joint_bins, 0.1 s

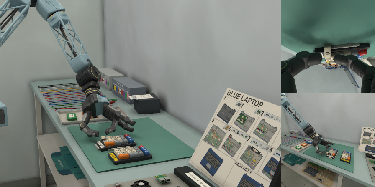R joints -31 47 -48 130 -33 23 47, 495 -268 36, -15 -69 -71, 94 -33 12, 22, tips 0 -24 158, 30 122 160, 0 21 160, -30 122 159. Torso joints 438. Camera -205 -1581 561, 54 81 -24, 83 -56 -1

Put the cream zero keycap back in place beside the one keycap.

129 127 128 129 126 125 126 34 128 130 128 128 128 128 128 127 128 128 128 128 128
